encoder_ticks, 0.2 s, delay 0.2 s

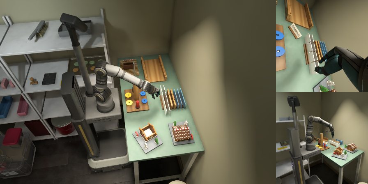R joints 40 0 21 118 37 40 -79, 456 -68 1047, 5 -13 -99, 85 53 -3, 7, tips 13 25 105, 13 53 105, 5 36 62. Torso joints 572. Base. Camera 176 -985 2243, 10 64 -77, 99 -17 -1
2508,2047,2281,3392,2473,2501,1147,7,13,25,105,13,53,105,5,36,62,572,0,0,2048

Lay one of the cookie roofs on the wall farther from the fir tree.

2366,2098,2385,3275,2298,2509,1390,7,13,25,104,12,53,106,5,37,62,572,0,0,2048
